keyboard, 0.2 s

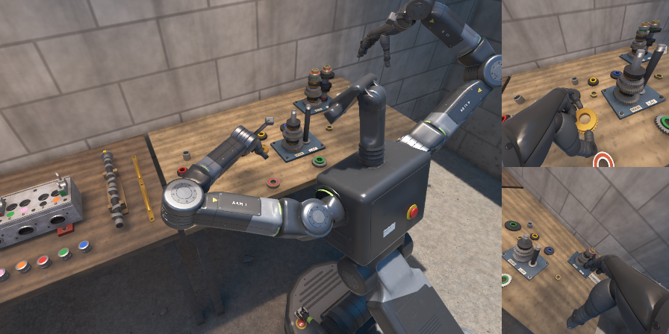R 415 460 1057, 0 100 0, -58 0 82, 96, tips 15 -12 123, 21 106 124, 4 106 125, -13 107 122, -28 104 102. L 7 723 882, 46 87 20, 40 0 -91, 29, tips 16 -17 107, 16 -78 108, 6 -44 63, -10 -42 57, -21 -41 52. Base. Camera 842, -3 67 74, 100 5 0

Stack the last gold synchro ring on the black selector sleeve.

L> d18 r34 w26 q4 x15 middle 0 -1 0 ring -1 -1 -1 little -1 -1 -1
